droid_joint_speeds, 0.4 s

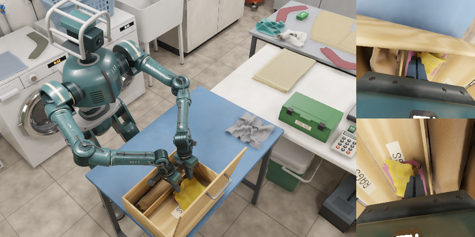R joints 84 17 -101 66 80 -61 -37, 611 -69 862, 27 10 -96, -96 2 -27, 3. L joints 79 9 -94 60 73 -66 -36, 610 20 860, 28 -10 -96, 96 0 28, 2. Torso joints 397. Base. Camera 1146 -596 2084, -48 50 -72, 75 66 -4

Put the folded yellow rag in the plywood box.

[0.00, 0.00, 0.00, 0.01, -0.01, 0.00, 0.01, 0.92, 0.00, 0.00, 0.00, 0.00, 0.00, 0.00, 0.00, 0.85, 0.000, 0.000, 0.000, 0.000]
